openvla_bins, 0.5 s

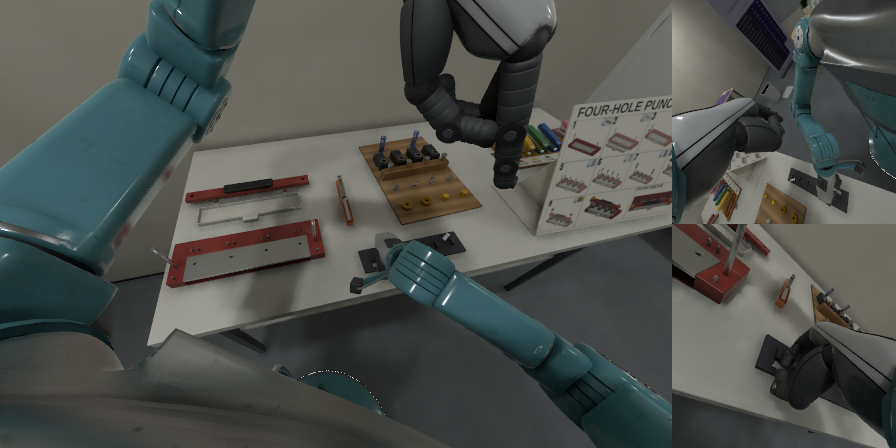R 103 98 527, 0 59 80, 2 -80 59, 0, tips 17 35 107, 19 55 109, 6 43 74. L 76 -63 188, 2 58 81, -88 -37 29, 0, tips 24 -81 90, 21 -109 123, 6 -43 74. Base. Camera 487, 0 -60 -80

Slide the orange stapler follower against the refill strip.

128 122 120 128 128 128 0 129 129 126 129 126 127 129 128 124 130 132 139 128 123 119 0 128 128 128 128 128 128 128 128 128 128 128 128
